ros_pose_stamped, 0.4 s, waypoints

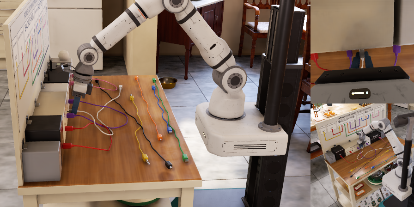R 675 79 813, 25 0 -97, 2 -100 0, 14. Base. Camera 555 1654 1471, -11 -92 -37, -99 11 3
pose: {position: {x: 0.6748, y: 0.0795, z: 0.8126}, orientation: {x: -0.992, y: -0.012, z: -0.124, w: 0.000}}
gripper: {position: 0.0139}
base: {forward: 0.0000, left: 0.0000, turn_left: 0.000}

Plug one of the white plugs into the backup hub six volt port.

pose: {position: {x: 0.6891, y: 0.0805, z: 0.8127}, orientation: {x: -0.992, y: -0.011, z: -0.128, w: 0.001}}
gripper: {position: 0.0000}
